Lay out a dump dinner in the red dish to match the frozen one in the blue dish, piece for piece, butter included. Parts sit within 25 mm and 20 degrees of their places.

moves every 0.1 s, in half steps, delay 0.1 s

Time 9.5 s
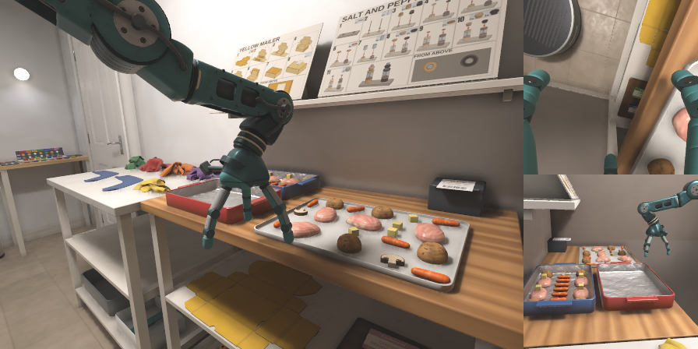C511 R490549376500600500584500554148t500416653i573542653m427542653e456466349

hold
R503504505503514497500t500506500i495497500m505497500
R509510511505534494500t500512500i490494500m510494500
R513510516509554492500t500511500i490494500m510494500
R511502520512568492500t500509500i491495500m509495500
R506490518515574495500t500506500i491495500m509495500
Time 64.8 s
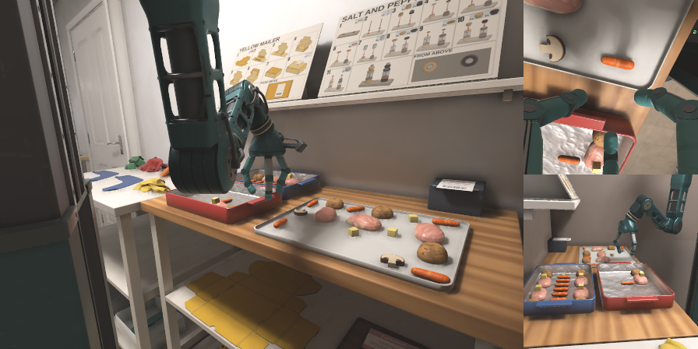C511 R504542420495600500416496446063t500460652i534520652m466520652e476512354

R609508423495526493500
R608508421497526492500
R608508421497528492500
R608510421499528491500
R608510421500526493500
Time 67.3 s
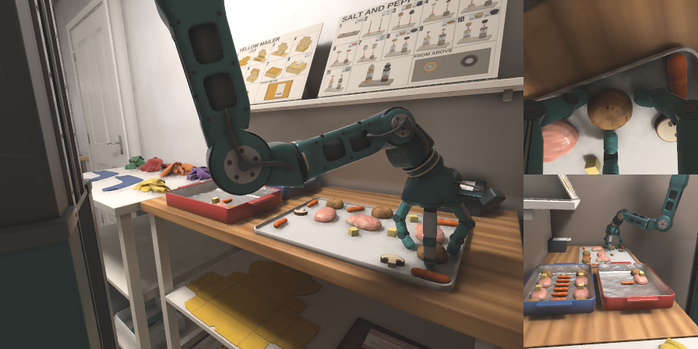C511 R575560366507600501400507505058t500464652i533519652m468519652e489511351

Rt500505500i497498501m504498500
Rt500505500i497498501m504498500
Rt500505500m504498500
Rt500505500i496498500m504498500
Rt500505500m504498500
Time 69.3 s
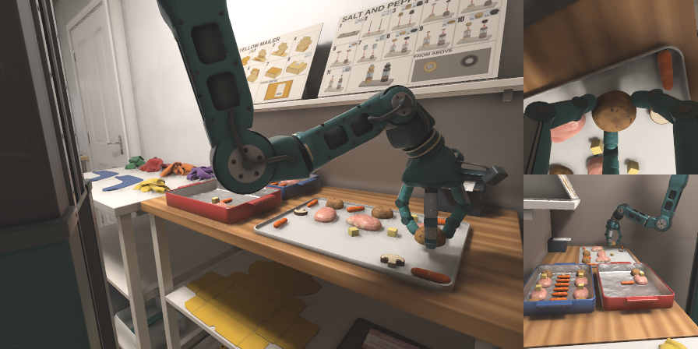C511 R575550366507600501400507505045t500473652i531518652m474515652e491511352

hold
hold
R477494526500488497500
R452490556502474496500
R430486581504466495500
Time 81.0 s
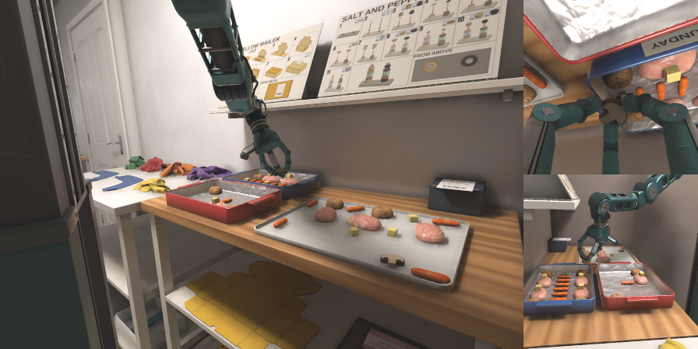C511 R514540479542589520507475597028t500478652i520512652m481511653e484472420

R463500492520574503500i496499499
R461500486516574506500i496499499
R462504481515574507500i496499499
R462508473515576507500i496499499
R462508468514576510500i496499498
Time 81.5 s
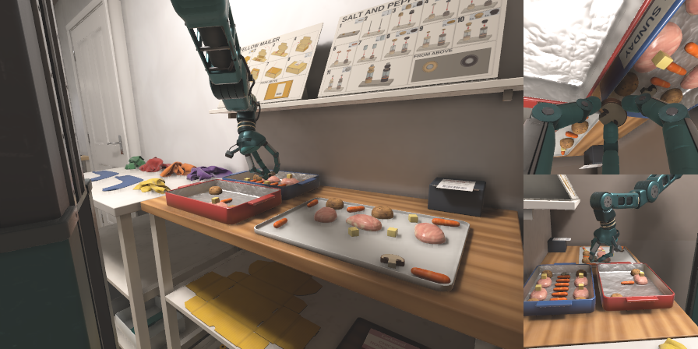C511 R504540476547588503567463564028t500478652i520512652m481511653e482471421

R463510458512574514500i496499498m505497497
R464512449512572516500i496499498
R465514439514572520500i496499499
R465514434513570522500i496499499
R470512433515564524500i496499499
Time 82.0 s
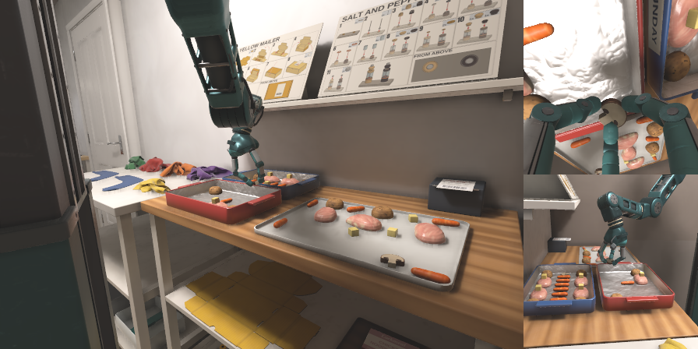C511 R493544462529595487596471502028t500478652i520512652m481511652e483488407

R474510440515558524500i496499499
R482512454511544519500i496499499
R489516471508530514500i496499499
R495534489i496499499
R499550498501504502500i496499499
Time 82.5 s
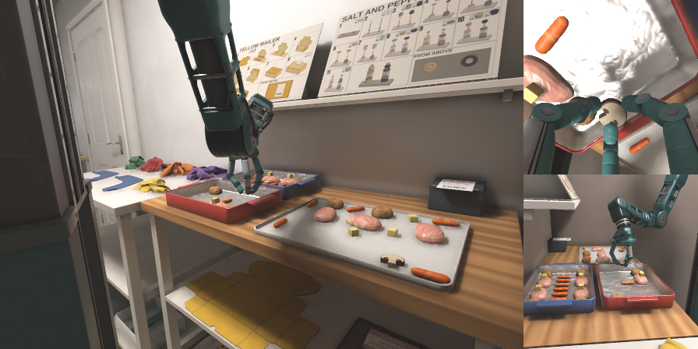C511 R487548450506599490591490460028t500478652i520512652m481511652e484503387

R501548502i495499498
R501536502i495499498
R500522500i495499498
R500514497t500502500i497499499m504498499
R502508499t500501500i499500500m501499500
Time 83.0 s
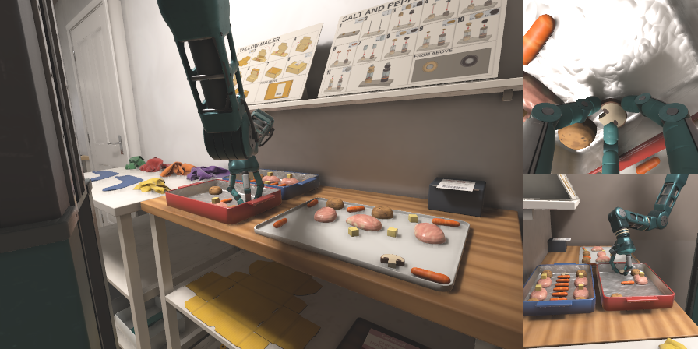C511 R487558450506599490591490460028t500478652i520512652m481511652e484504385

Rt500499500i501500500m499500500
Ri501501500
Rt500498500i502501500m498501500
Rt500497500i502501500m498501500
Ri502501500m498501500
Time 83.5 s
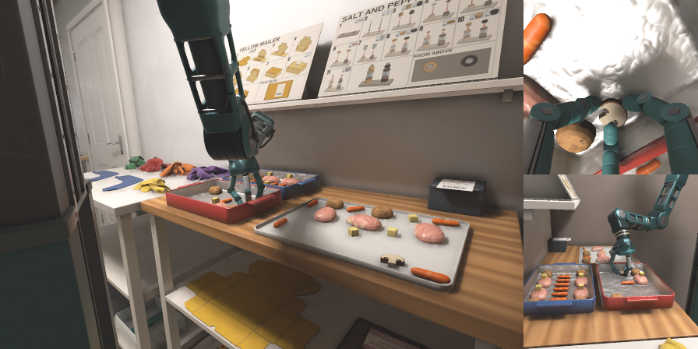C511 R487558450506599490591490460032t500476652i522513652m479512652e484504385

Rt500497500m498501500
hold
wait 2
R500470500
R500440500m499500500
R504434495500502500500
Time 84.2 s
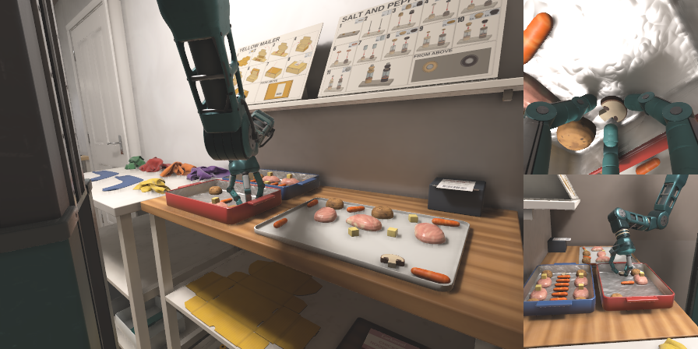C511 R487556450506599490591490460037t500473652i524514652m477513652e484504385

R511442485502506499500t500497500i502501500m497502500
R531454461506512498500t500496500i504502500m496502500
R551468434509520496500t500496500
R568482413510526497500
R578492403509528499500
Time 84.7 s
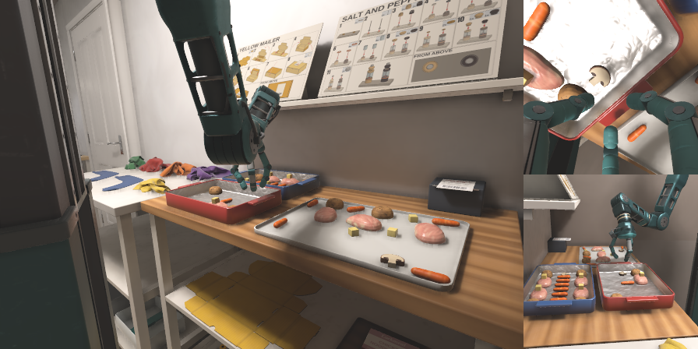C511 R493542442507600494587491451045t500469653i526515652m473515652e485506378

R580502399508528497500
R580508402505530497500
R578512403505530497500
R580514402505530497500
R579514400503532498500
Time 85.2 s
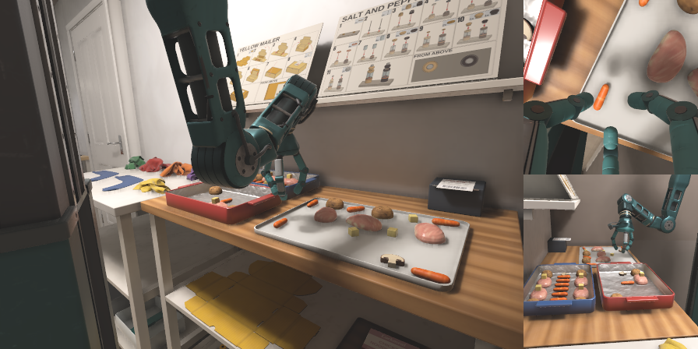C511 R517542413508600501568495427047t500468652i527516652m473516652e482512355

R579514400503532498500
R579516400502532496500
R579518400502532496500
R579518400502532496500
R577516401502532496500
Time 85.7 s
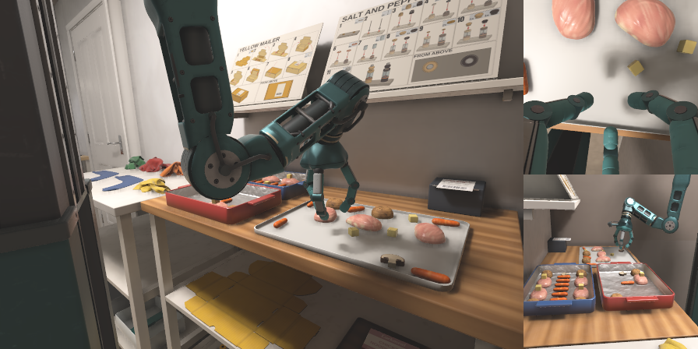C511 R538546386510599502543498410047t500468652i527516652m473516652e482512350

R572514408502530496500
R566512419502526496500
R551510437502522496500
R538508453500516497500
R519506475499508498500
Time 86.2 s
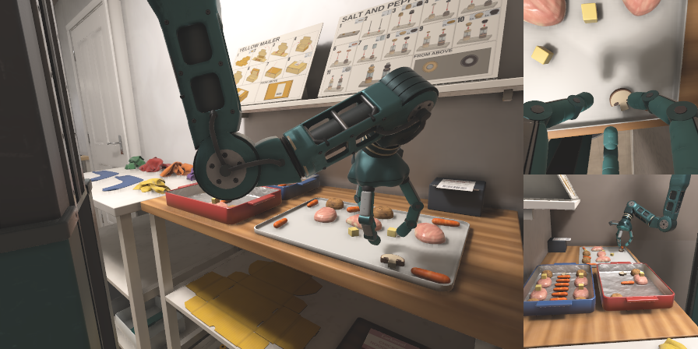C511 R553549366513599503522500402047t500468652i527516652m473516652e487512348

R507502493
hold
hold
R500526500499500508500
R503550500497498520500
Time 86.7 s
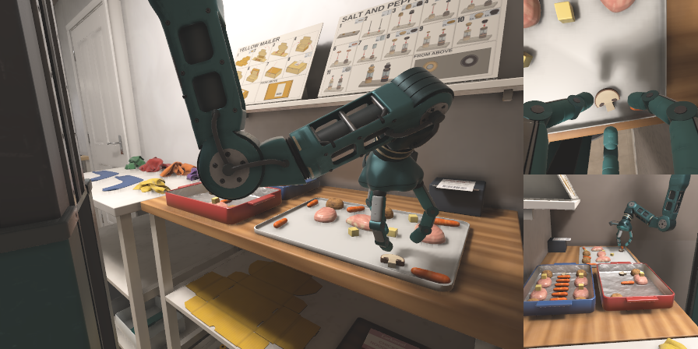C511 R556550363513599502518500402047t500468652i527516652m473516652e489511347

R504550502497498520500
R504538502498500514500
R500522500
hold
Rm498501501
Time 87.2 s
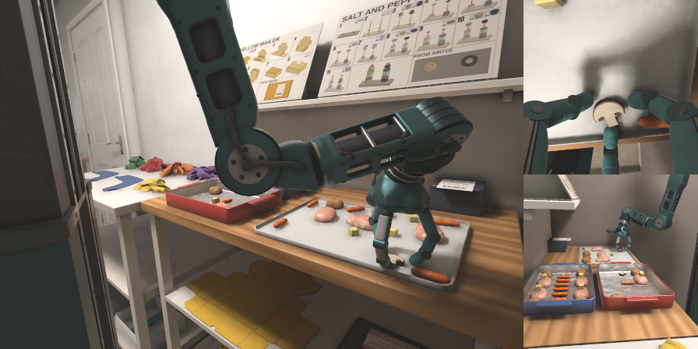C511 R556560363500600500519500402045t500468652i527516652m474515652e494510347

Rt500503500i498499500m501500501
Rt500505500i496498500m503498501
hold
Rt500505500i496498500m504498500
Rt500505500i496498500m504498500
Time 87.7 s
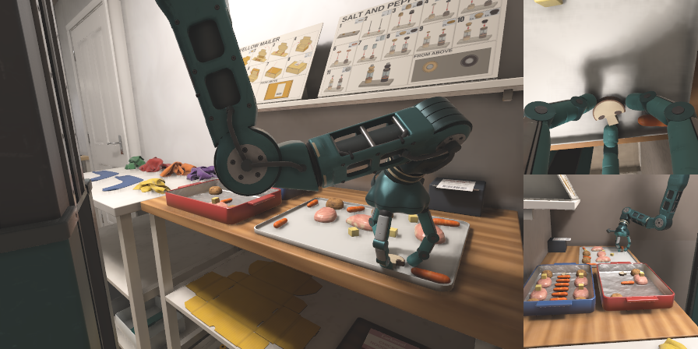C511 R556560363500600500519500402039t500472652i524514652m476514652e494510347

Rt500499500i496498500m499500500
Rt500501500i499500500m501500500
Rt500504498i496498498m505497498
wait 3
R500498500
R500492500502500496500
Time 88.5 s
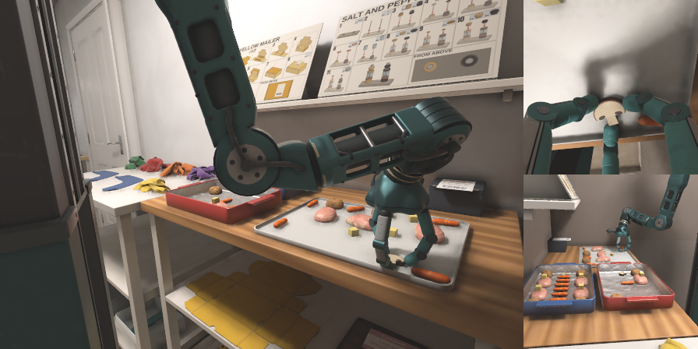C511 R556560362500600500519500402034t500474652i522512652m478513652e494511347

R498478501503500490500
R497466500502500486500
R497460500501500484500
R497460500501500484500
R500474500502500489500
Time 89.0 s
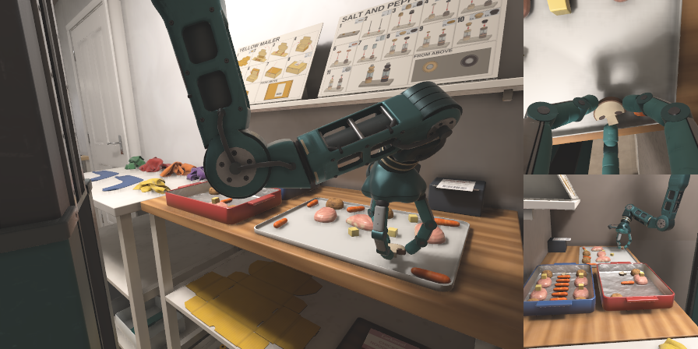C511 R556553362509600502519500402034t500474652i522512652m478513652e490511347

hold
hold
hold
hold
R493500510496480491500
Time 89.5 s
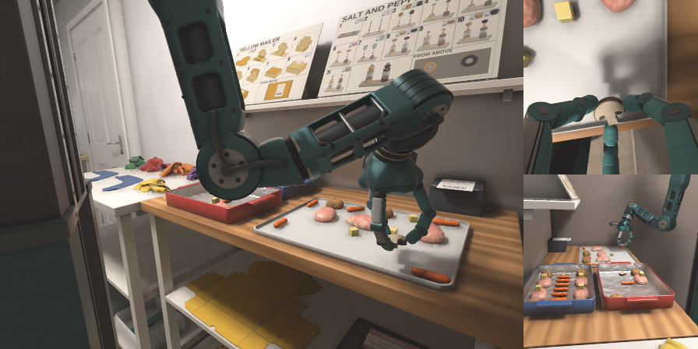C511 R556550363514599502519500402034t500475652i522512652m478513652e488512347

R483500522491460477500
R474500536487442468500
R468500545483430463500
R461500552483424463500
R459500556482422464500
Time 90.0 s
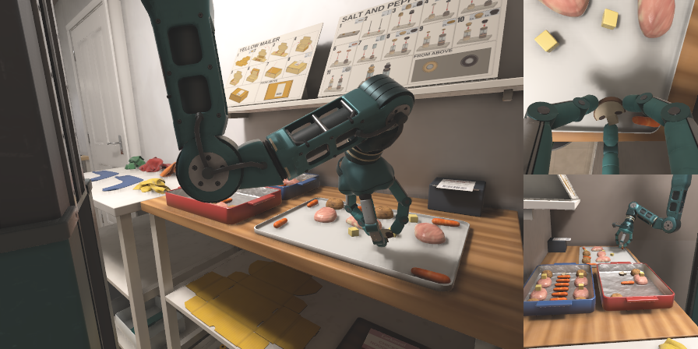C511 R552550369535594503554483418034t500475652i522512652m478513652e478513348

R456498558481420467500
R455498561481418469500
R453498562482418471500
R452496563483418473500
R450496565482416474500
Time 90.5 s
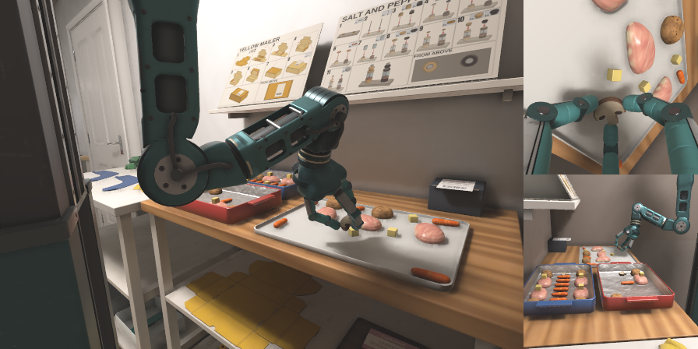C511 R540549386553582522584450479034t500475652i522512652m478513652e466512344

R449496566482416474500
R449494566482418474500
R447494567483418476500
R445492568484416474500
R445490568486416473500
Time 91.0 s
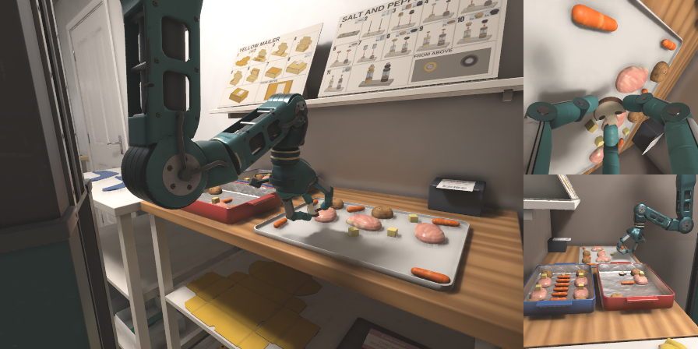C511 R526548405545575548558434549034t500475652i522512652m478513652e467512339

R444486569486416473500
R440484572486416473500
R437482574485416472500
R435480575485418472500
R432478577486418473500
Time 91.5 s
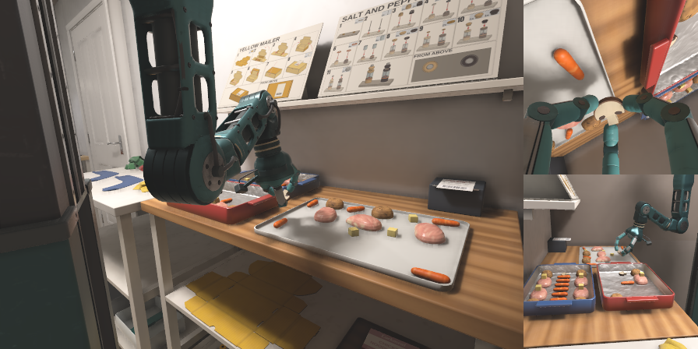C511 R509544424519575564487438577034t500475652i522512652m478513652e473512344

R429478580486416473500
R426482582486416473500
R424486583486416473500
R423490581488416472500
R421496583489416474500
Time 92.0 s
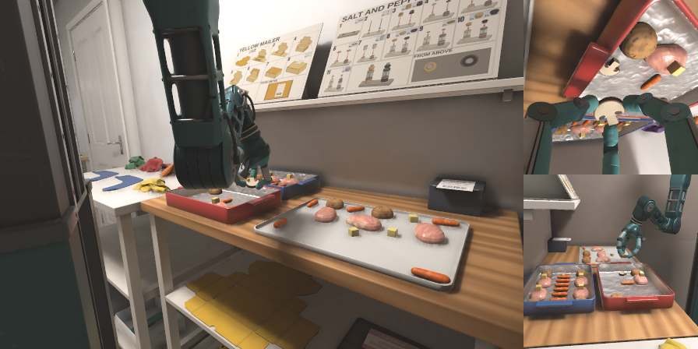C511 R489539446491582556421460546034t500475652i522512652m478513652e476511362

R421500583489418474500
R422502580490416473500
R422506577490416473500
R424510576493416473500
R427512574493416473500
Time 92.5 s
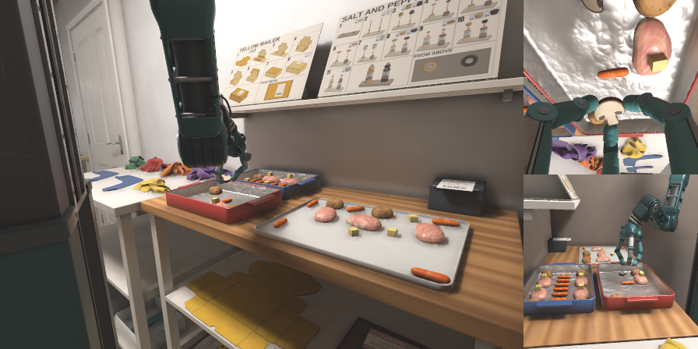C511 R467540467478592532404485476034t500475652i522512652m478513652e470505383

R430514567493416473500m504496499
R432514563496416473500m504496499
R438514558497418475500m504496499
R447514550495424476500m504496498
R459514539498434480500m504496498
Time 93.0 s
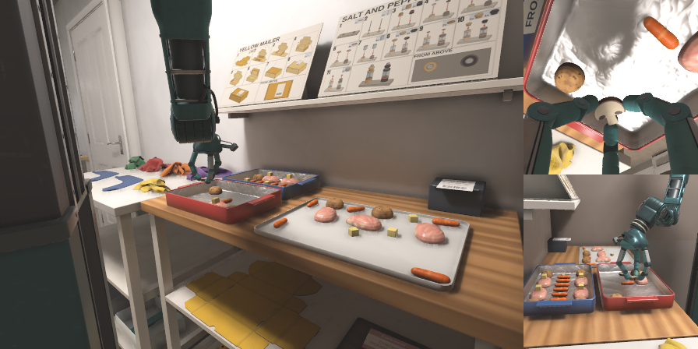C511 R448543485486599510448502414034t500475652i522512652m478513653e462494400

R471518525500450486500m504496498
R485522513500468490500m503497498
R495536506501484494500m503496498
R498550501m503496498
R500546500m504496499
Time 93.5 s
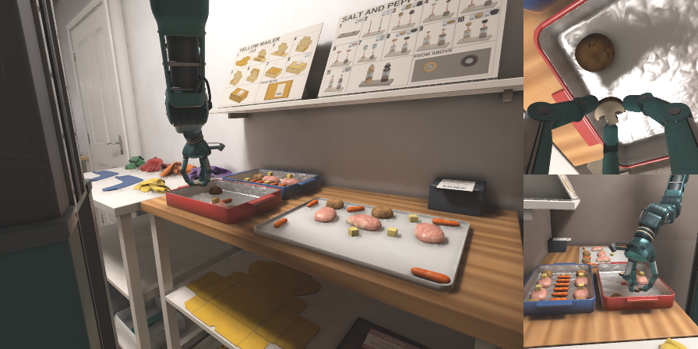C511 R441549491497600505487505401034t500475652i522512652m478513652e458486408

R500534500501500502500m503496499
R500524500m503496499
R500514500t500502500i498499499m503497499
R500506500t500501500i499500500m501499500
Rt500499500i501500500m499500500
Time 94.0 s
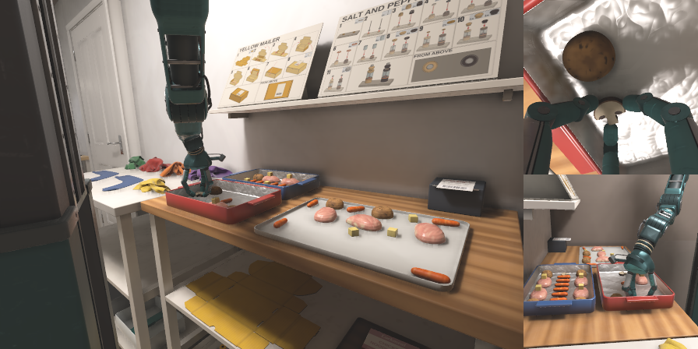C511 R441558491497600505488505401034t500474652i522513652m478513652e458484409

Ri501501500m499501500
Rt500498500i502501500m498501500
Rt500498500i502501500
hold
Rm499501500
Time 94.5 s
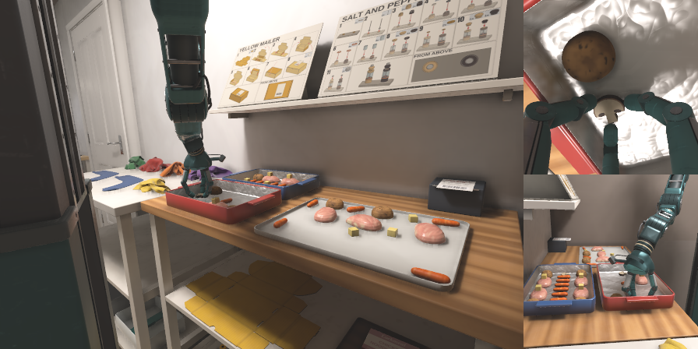C511 R441558492497600505488505401039t500472652i524514652m476514653e458484410

Rt500499500i501501500
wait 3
R502470499
R502442499
R505440497
R513452491503504500500t500503500i498499500m503498500
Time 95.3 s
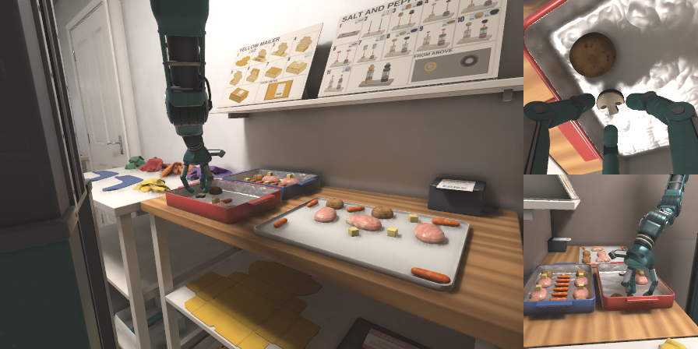C511 R441552492497600506488505401042t500471652i525515652m475515653e458486408

R544468479508510501500t500502500m503498499
R577482463514518502500t500503499i496498499m505497498
R602488447516522501500t500501500i501500500m501499500
R614488439516524501500t500503499i497498499m504498499
R618490439514526502500t500501501i500500501m499501501
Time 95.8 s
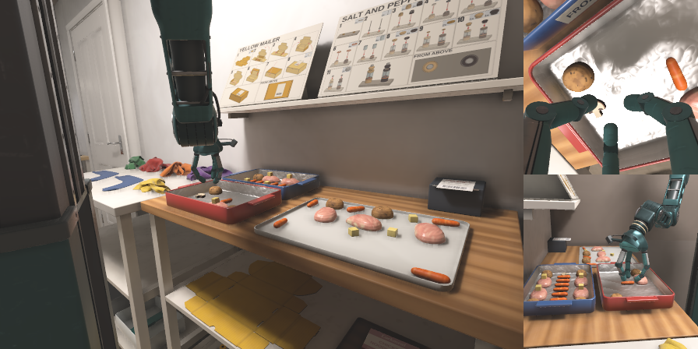C511 R456544484497599515476514404035t500473652i523513652m479512652e466499394

R618492439511528502500t500502499i497498499m503499499
R617494440510528500500t500500501i500500501m498501501
R618494441509528499500
R618496441506528498500
R618498439504530499500
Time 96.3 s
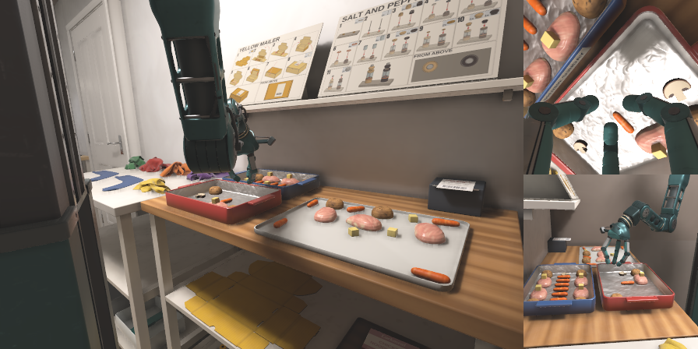C511 R491541466501596528451525417034t500475653i522513652m478512652e477509371

R617500437503532500500
R615502438501532502500
R615504438498532501500
R615506438498532501500
R617506440497532502500
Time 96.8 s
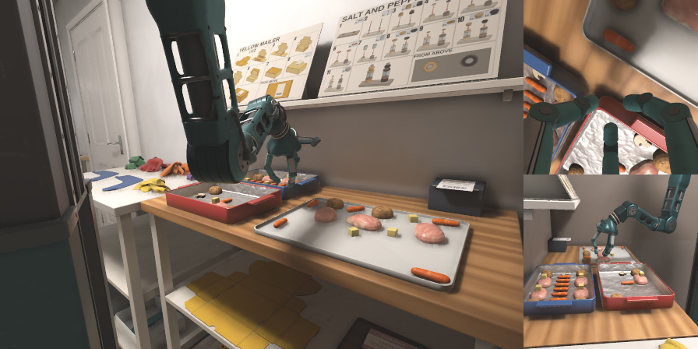C511 R520541451507596528430525433034t500475653i522513653m478513653e481511364

R617508440495532503500
R614508439495532503500
R615508438492534503500
R615510438491532504500
R615510438492532506500
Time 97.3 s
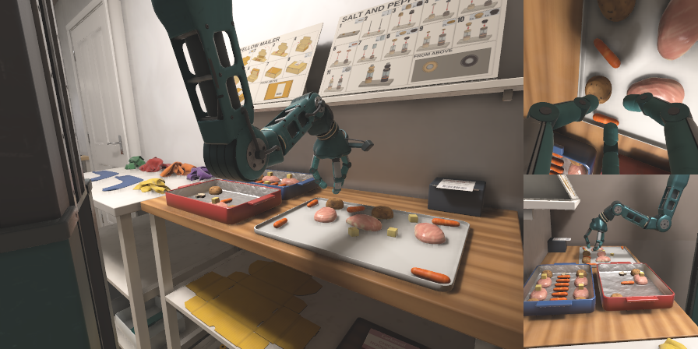C511 R552544434511597522412520456034t500475653i522513653m478513653e489510365

R615510438490530507500
R617510437489530508500
R614512436487528509500
R613512438487526509500
R603512442489524508500
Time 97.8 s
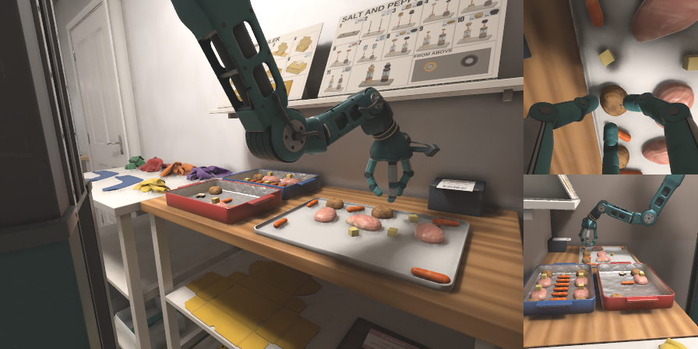C511 R586547415506599508402507484034t500475653i522513653m478513653e513500372

R591510445489520508500
R570508458492514506500
R551504471495510503500
R526502484497506502500
hold
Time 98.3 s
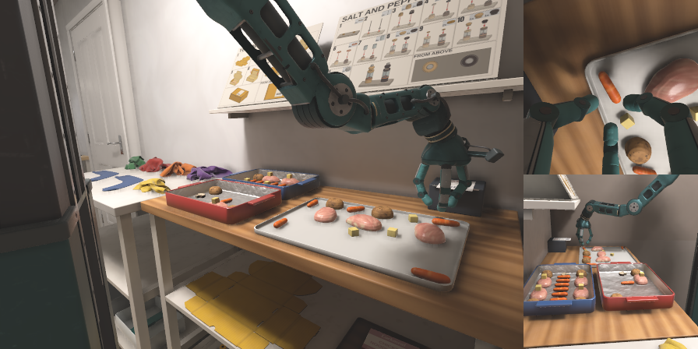C511 R605550403500600501400500498034t500475653i522513653m478513653e528489374

hold
R498500501
R500504500t500499500i501500500m499501500
R502520499
R503536500
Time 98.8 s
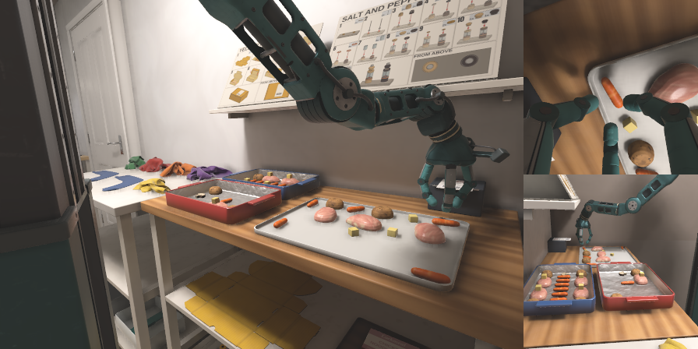C511 R606550403500600500400500498035t500474653i522513653m478513653e529488374

R500534500
R499524498
R495518493
R495512489
R495514489
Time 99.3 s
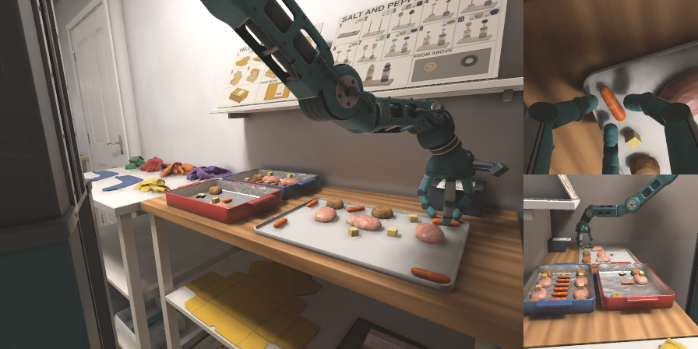C511 R606557402500600500400500498036t500474653i523513653m477513653e530487374

R495516493
R498512497
hold
Rt500504500i497498500m503498500
Rt500506500i495497500m505497500
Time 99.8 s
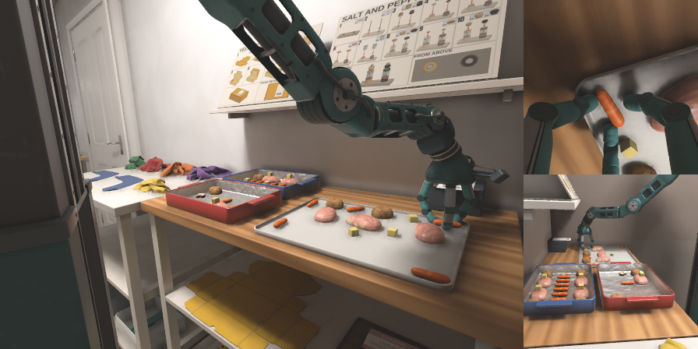C511 R605560400500600500400500498036t500474653i523513653m477513653e529488373

hold
Rt500506500i495497500m505497500
Rt500506500i495497500m505497500
Rt500506500i498499500m505497500
Rt500502499i497498499m503498499
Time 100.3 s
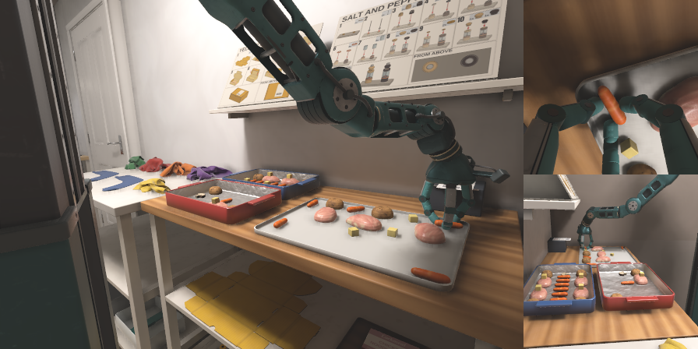C511 R605560400500600500400500498022t500482653i518510653m482510653e529488373

Rt500504497i492496496m507496496
Rt500504497i491495495m508496495
Ri492495496m507497496
Rm504498498
Rm503499499
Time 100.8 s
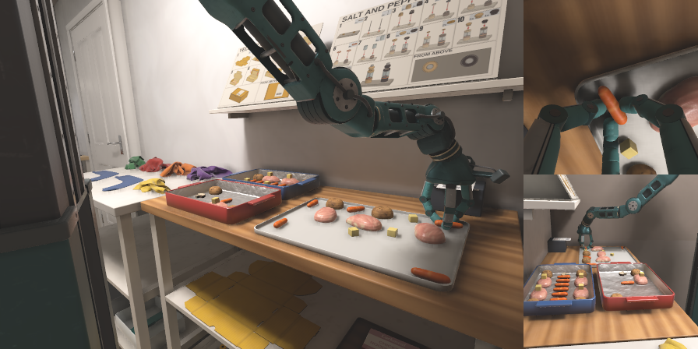C511 R605560400500600500400500498017t500485651i518510652m486508651e529488373

Rt500502499m503499499
Rm503500499
Rm504500499
R498498501m504500499
R498492501m504500499
R501478502m504500499
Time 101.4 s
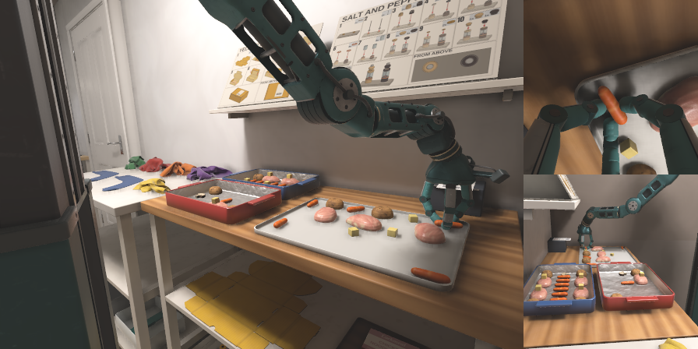C511 R605560400500600500400500498018t500485651i518510653m486508651e529489373

R500466500m504501499
R499460498m504501499
R500460500m504501499
R501474502m504501499
R500490500i491494496m504501499
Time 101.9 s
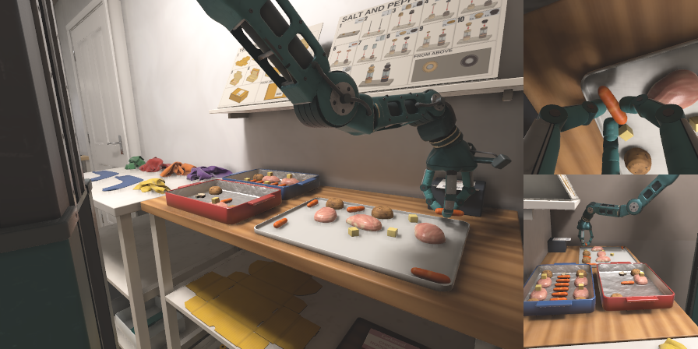C511 R605551400500600500400500498018t500485651i518510653m486508651e528490372

Rm504501499
R500500500m504501499
R495500503500498500500m504502499
R471494518502492496500m504502499
R441488534504486495500m504502499
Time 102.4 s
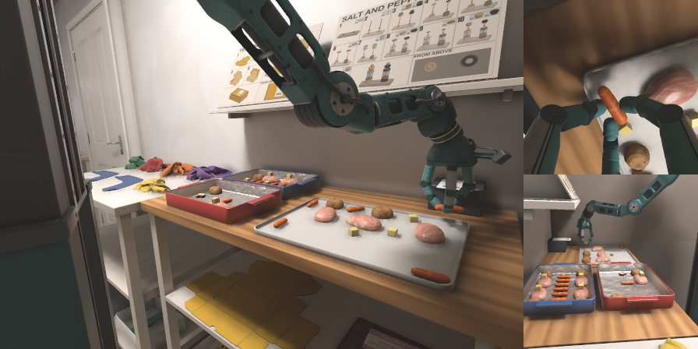C511 R605550401500600500400500498018t500485651i518510653m486508652e527490372

R411486548504482495500m504502499
R392484559507478495500m504502499
R386486564508478497500m504502499
R386486564508478497500m504502499
R387488562506476498500m504502499
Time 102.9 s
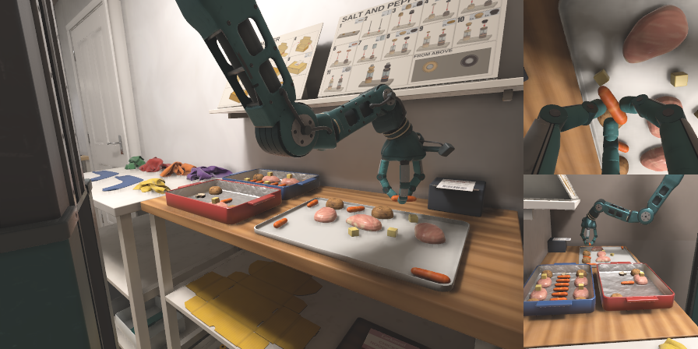C511 R581546414505600506402506481018t500485651i518510653m486508652e508503371

R387490562506474498500m504502499
R386490564507474500500m504502499
R385490562507476500500m504502499
R385490562506476501500m504502499
R387492562506474501500m504502499
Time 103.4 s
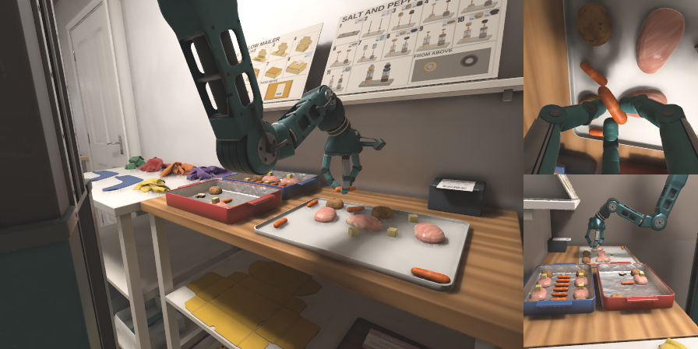C511 R550543431505599513409510460018t500485651i518510653m486508652e491508368

R387494562504474502500m504502499
R386494561504474502500m504502499
R387494562505474504500m504502499
R386496564505474504500m504502499
R385498562504474502500m504502499
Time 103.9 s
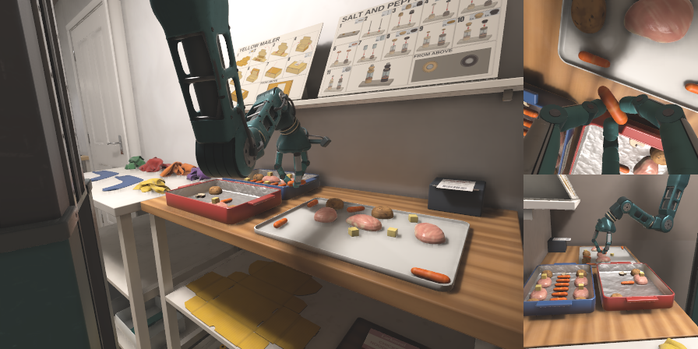C511 R519541448501598517421512439018t500485651i518510653m486508652e483509369

R385500562503472500500m504502499
R385504562501472502500m504502499
R387504562502474503500m504502499
R386506561502474503500m504502499
R386506561501474502500m504502499
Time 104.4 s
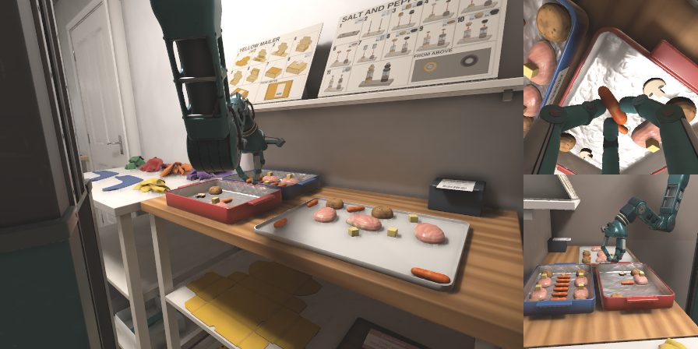C511 R487541465496598519439512422018t500485651i518510653m486508652e476507378

R385508562500474500500m504502499
R388510560500476500500m504502499
R396512554498476501500m504502499
R409512547498478501500m504502499
R434512535498484501500m504502499
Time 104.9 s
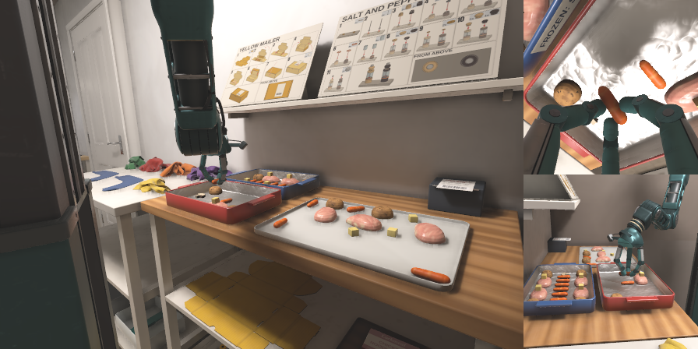C511 R457544481492598516459511409018t500485651i518510653m486508651e467500392

R459518522500490500500m504502499
R483536510500494500500t501501500m504502499
R495550503m504502499
R502546499i491494495m504502499
R502534499i491494495m504502499
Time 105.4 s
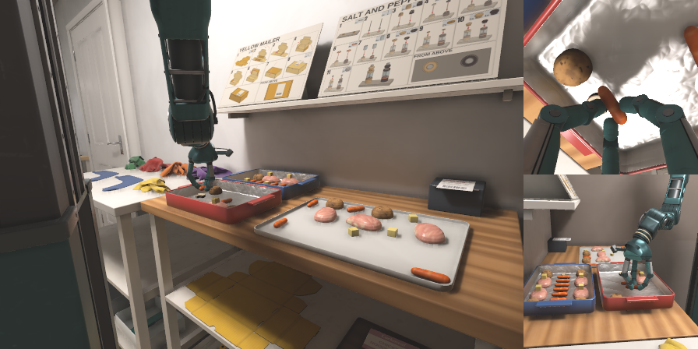C511 R446552486491599514468510406018t500485652i518510653m486508651e462495398

R502522499t501502499i491494495m504502499
R500514500i493495497m503501499
R500506500t500501500i498498499m501500500
R500502500t500499500i501500500m499500500
Rt500498500m499501500
